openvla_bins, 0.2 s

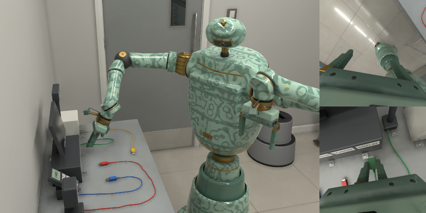R -330 173 1587, -49 83 26, -24 -41 88, 21. L 332 111 1144, -1 91 43, -68 -32 66, 110. Camera 886, 1 -91 -42

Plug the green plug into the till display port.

126 128 128 128 128 128 25 128 128 128 128 128 128 255
